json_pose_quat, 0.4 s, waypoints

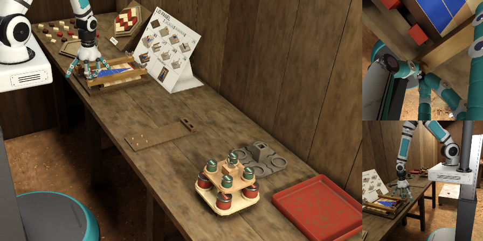R 390 205 888, 0 0 -100, 0 -100 0, 13, tips 0 -18 145, 99 -32 141, 7 8 143, -5 13 144, -96 -31 142. Base. Camera -96 -1494 1827, 41 72 -56, 88 -47 5
{"arm": {"position": [0.390, 0.205, 0.888], "rotation": [0.001, -1.000, -0.002, 0.001], "gripper": 0.013, "thumb": [0.000, -0.018, 0.145], "index": [0.099, -0.032, 0.141], "middle": [0.007, 0.008, 0.143], "ring": [-0.005, 0.013, 0.144], "little": [-0.096, -0.031, 0.142]}, "base": [0.000, 0.000, 0.000]}

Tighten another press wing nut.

{"arm": {"position": [0.392, 0.205, 0.888], "rotation": [0.000, -0.994, 0.113, -0.001], "thumb": [0.000, -0.016, 0.144], "index": [0.100, -0.033, 0.140], "middle": [0.007, 0.011, 0.144], "ring": [-0.008, 0.011, 0.144], "little": [-0.090, -0.030, 0.145]}}
